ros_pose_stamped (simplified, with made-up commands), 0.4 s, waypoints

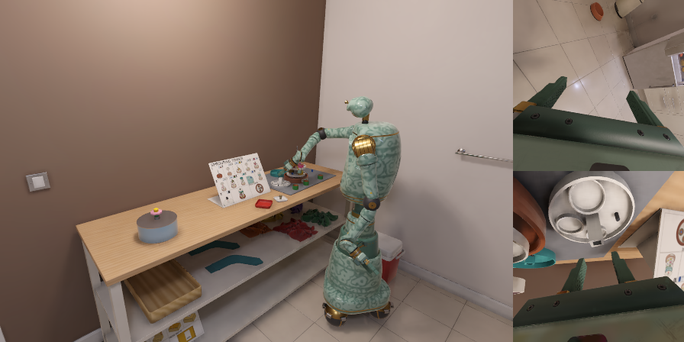R 595 -161 961, 70 -6 -71, 8 100 -1, 46. L -77 325 589, -75 26 -60, -18 80 57, 110. Base. Camera 128 1799 1621, 31 -90 -30, -95 -32 0
right_pose: {position: {x: 0.5954, y: -0.1608, z: 0.9614}, orientation: {x: 0.035, y: 0.923, z: -0.018, w: 0.382}}
right_gripper: {position: 0.0465}
left_pose: {position: {x: -0.0770, y: 0.3255, z: 0.5886}, orientation: {x: 0.205, y: -0.871, z: -0.239, w: 0.377}}
left_gripper: {position: 0.1100}
base: {forward: 0.0000, left: 0.0000, turn_left: 0.000}

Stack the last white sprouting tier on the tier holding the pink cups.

right_pose: {position: {x: 0.5959, y: -0.1580, z: 0.9092}, orientation: {x: 0.055, y: 0.922, z: -0.026, w: 0.382}}
